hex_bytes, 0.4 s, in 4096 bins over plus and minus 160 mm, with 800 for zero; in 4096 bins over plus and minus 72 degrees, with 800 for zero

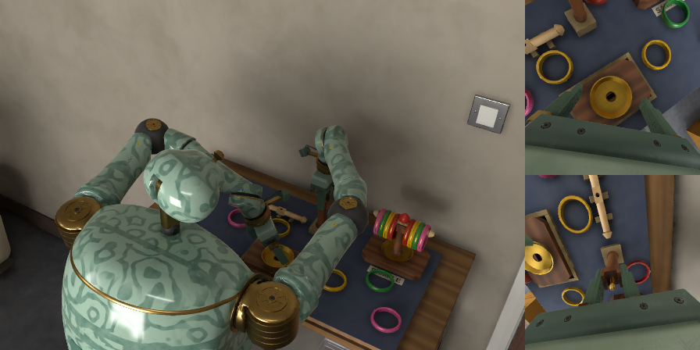R 209 1110 1321, -1 100 0, 50 0 86, 27. L 78 1147 1183, 42 90 11, 26 0 -97, 102. Base. Camera 2085, 2 61 79, 100 -3 0

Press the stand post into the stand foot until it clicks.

81E77C621800800800DF07BA4D37F67D87FE850A39800800800
